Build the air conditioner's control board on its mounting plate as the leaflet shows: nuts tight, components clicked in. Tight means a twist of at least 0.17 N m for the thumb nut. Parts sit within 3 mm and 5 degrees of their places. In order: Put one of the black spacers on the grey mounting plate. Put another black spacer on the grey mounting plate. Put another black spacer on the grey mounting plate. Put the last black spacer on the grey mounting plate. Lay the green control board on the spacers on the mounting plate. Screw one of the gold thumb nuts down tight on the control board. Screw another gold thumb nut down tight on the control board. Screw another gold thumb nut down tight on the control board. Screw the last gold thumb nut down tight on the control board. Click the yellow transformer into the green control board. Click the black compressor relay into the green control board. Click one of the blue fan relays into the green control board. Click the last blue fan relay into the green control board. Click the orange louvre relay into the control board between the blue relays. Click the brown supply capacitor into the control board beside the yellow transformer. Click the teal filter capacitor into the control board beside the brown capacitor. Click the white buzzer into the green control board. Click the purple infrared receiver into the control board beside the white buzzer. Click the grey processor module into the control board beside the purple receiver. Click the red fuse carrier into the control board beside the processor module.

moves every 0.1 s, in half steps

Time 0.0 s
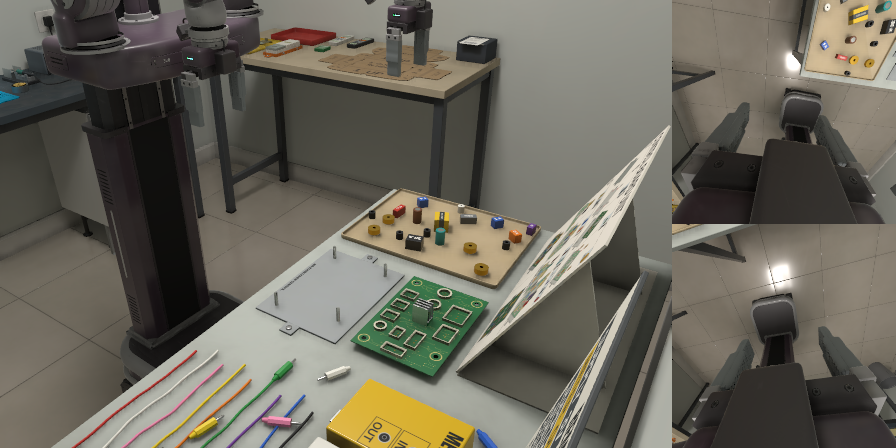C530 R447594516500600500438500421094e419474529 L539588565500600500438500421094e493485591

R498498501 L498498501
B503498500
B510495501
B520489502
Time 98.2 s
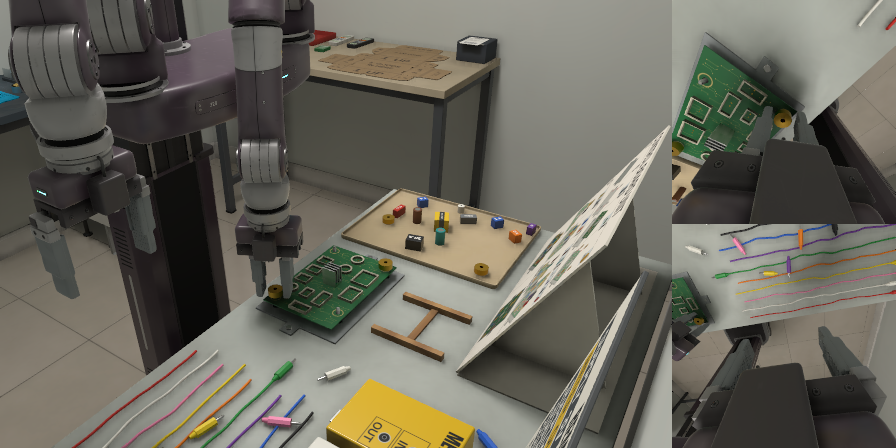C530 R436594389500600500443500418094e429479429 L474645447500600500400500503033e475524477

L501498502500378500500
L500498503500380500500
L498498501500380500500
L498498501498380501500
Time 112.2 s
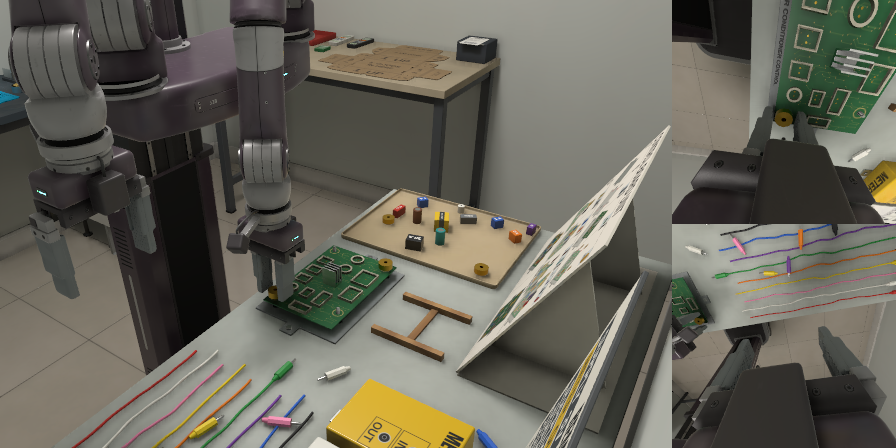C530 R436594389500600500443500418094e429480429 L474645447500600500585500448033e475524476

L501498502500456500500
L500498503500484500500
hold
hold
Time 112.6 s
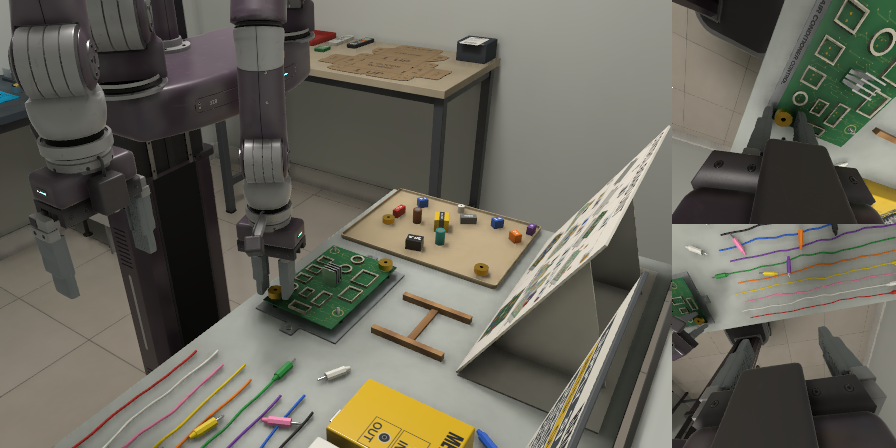C530 R436594389500600500443500418094e429480429 L474645447500600500594501466033e475524476

L500498503499530498486
L500498503499562498500
L498500501500590500500
L498500501500608500500
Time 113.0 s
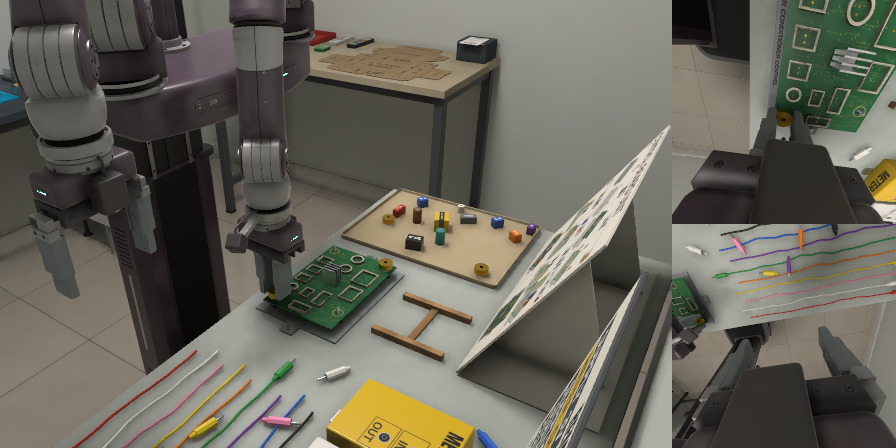C530 R436594389500600500443500418094e429480429 L474645447500600500574500432023e475524476

L498500501500616500500
L498500501500616500500
L498500501500618500500
L498500501500618500500
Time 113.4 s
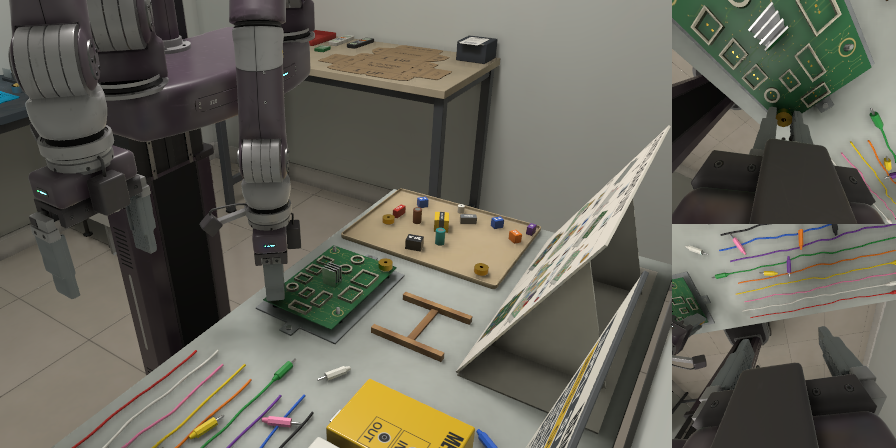C530 R436594389500600500443500418094e429480429 L474645447500600500497500400023e475524476

L498500501500618500500
L498500501500618500500
L498500501500618500500
L498500501500618500500
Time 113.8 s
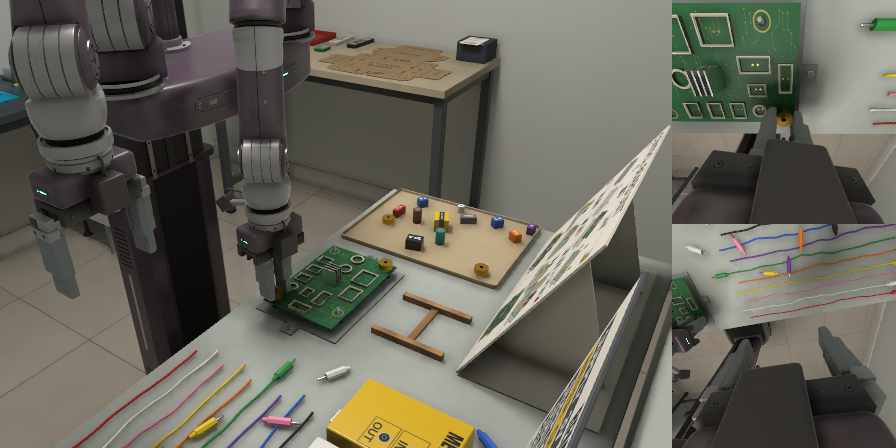C530 R436594389500600500443500418094e429480429 L474645447500600500421500439023e475524476

L498500501500618500500
L498500501500616500500
L500500503500618500500
L500500503500618500500
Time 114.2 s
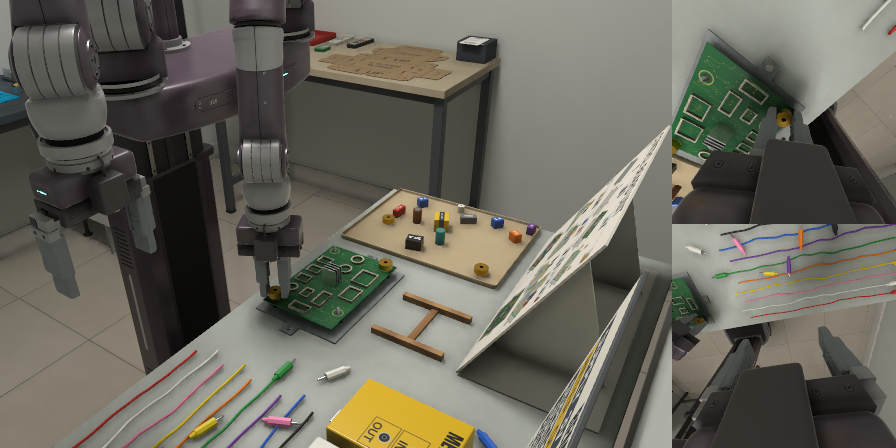C530 R436594389500600500443500418094e429480429 L474645447500600500401500510023e475524476

L500500503500618500500
L500500503500618500500
L500500503500618500500
L500500503500618500500
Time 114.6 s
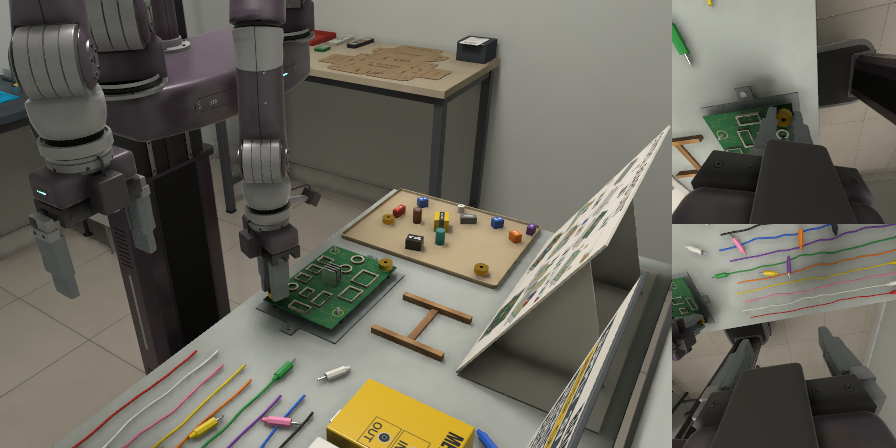C530 R436594389500600500443500418094e429480429 L474645447500600500454500589023e475524476

L500500503500616500500
L500500503498618501500
L500500503498618501500
L500500503499618498500
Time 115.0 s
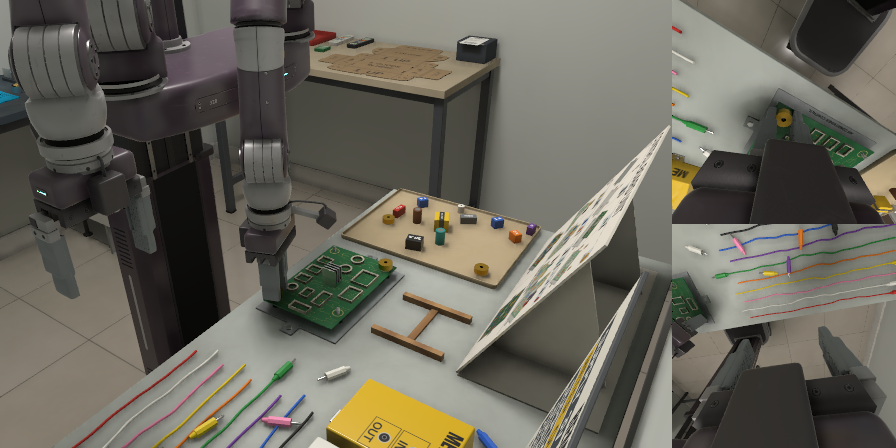C530 R436594389500600500443500418094e429480429 L474645447499600500527500596023e475524476

L501500502499618498500
L501500502500614500500
L501500502500598500500
L500500500500578500500
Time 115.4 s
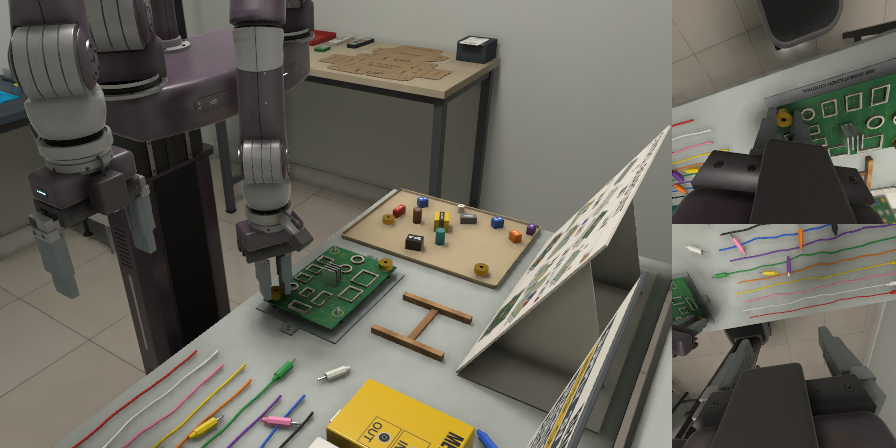C530 R436594389500600500443500418094e429480429 L474645447500600501593500537023e475524476

L500500500498544501500
L500500500498516501500
hold
hold
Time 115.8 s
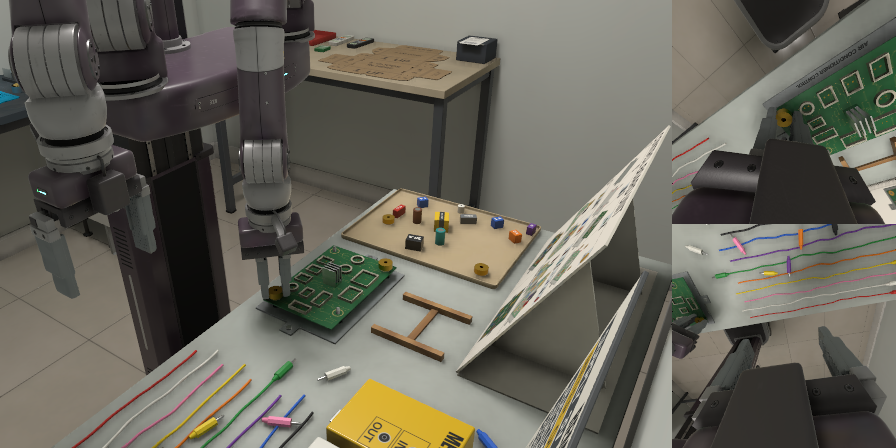C530 R436594389500600500443500418094e429480429 L474645447500600500599500517023e475524476

L501500502499480498510
L501500502500458500500
L500498503500430500500
L498498501500408500500
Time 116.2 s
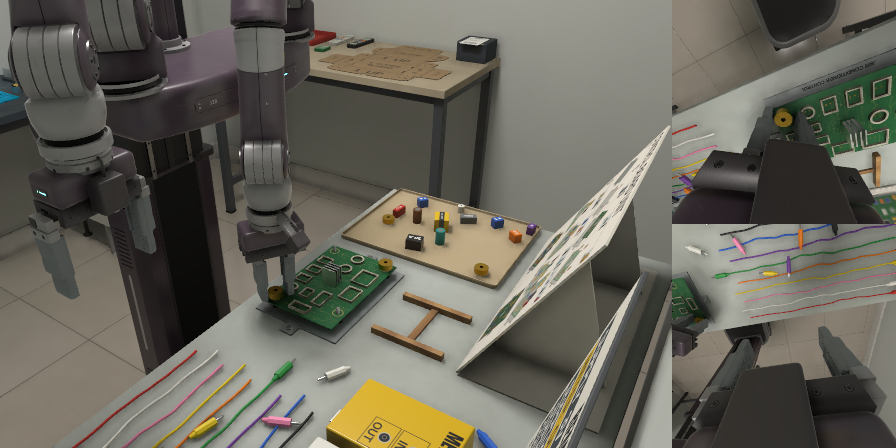C530 R436594389500600500443500418094e429480429 L474645447500600500589500545033e475525476

L500498503500394500500
L500498503500388500500
L500498503500386500500
L500498503500386500500
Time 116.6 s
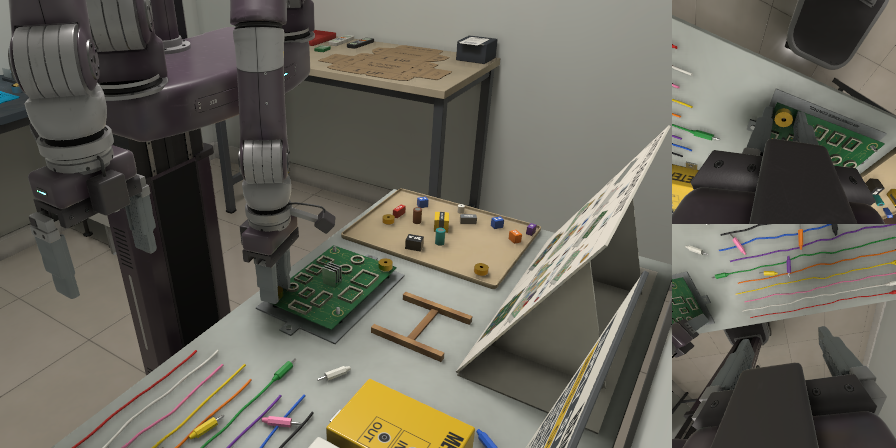C530 R436594389500600500443500418094e429480429 L474645447500600500529500596033e475525476

L500498503500386500500
L500498503500386500500
L498498501500386500500
L498498501500386500500
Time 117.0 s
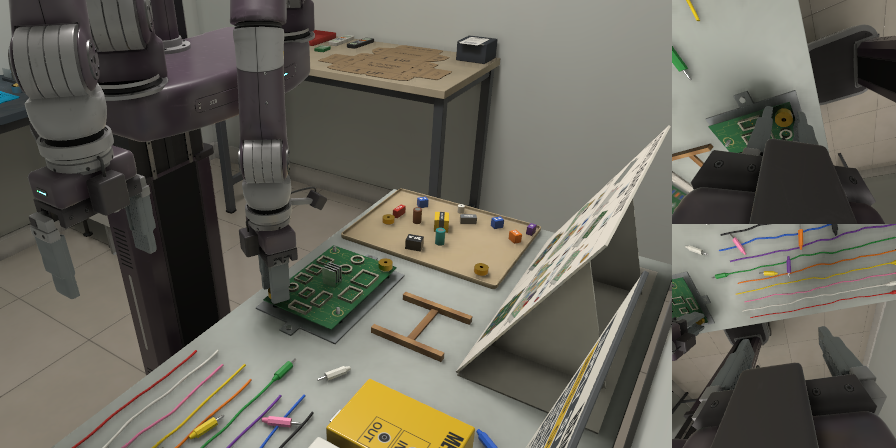C530 R436594389500600500443500418094e429480429 L474645447500600500448500585033e475524476

L500498503500386500500
L500500503500386500500
L500500503500384500500
L500498503500386500500
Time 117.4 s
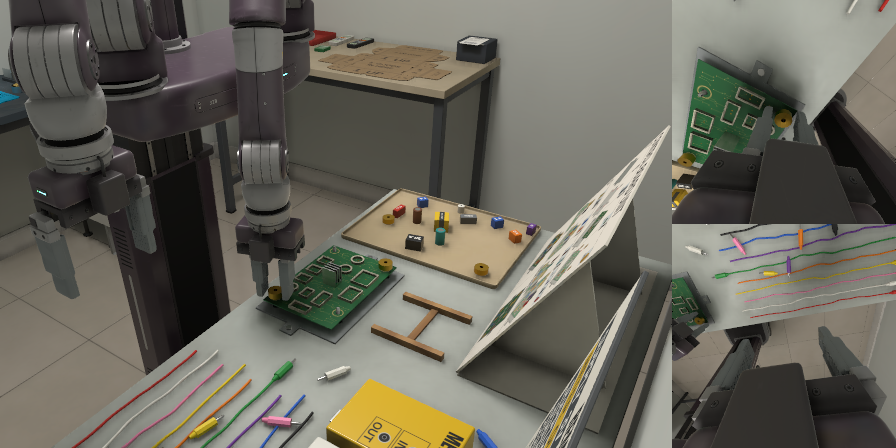C530 R436594389500600500443500418094e429480429 L474646447500600500404500528033e475525476

L500498503500386500500
L500498503500386500500
L500498503498386501500
L500498503498388501500
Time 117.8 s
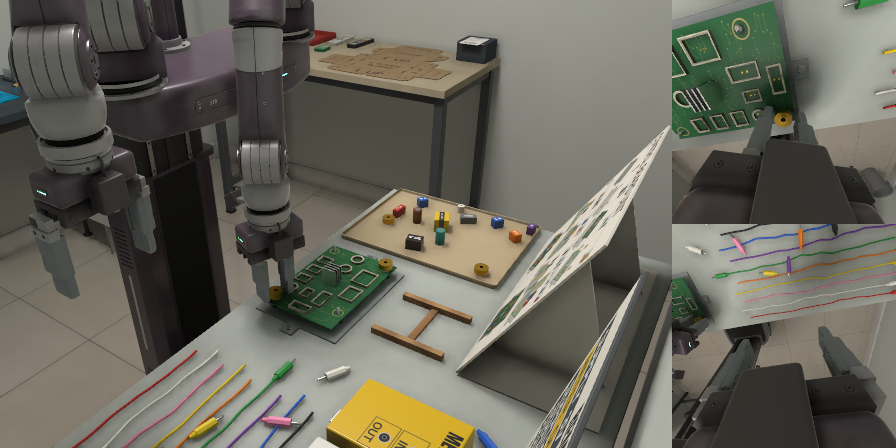C530 R436594389500600500443500418094e429480429 L474645447500600500422500438033e475525477

L500498503500404500500
L500498503500428500500
L498498501500460500500
L501498502500484500500
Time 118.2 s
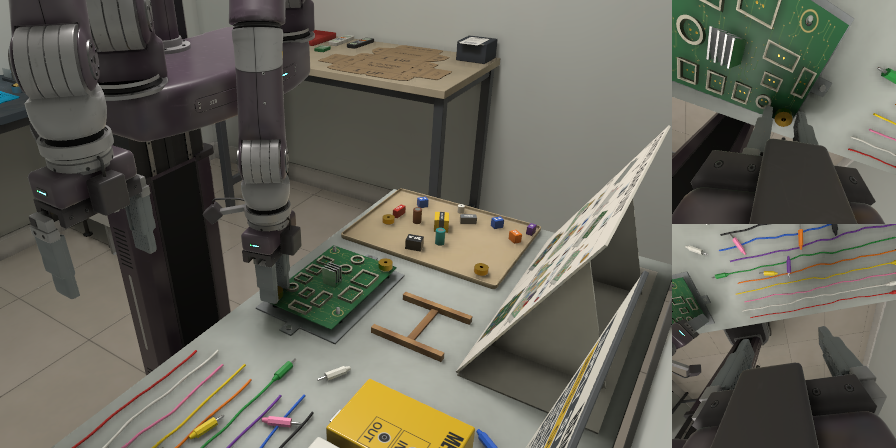C530 R436594389500600500443500418094e429480429 L474645447500600500465500406033e475525477

hold
hold
L498498501500530500482
L498498501500560500500
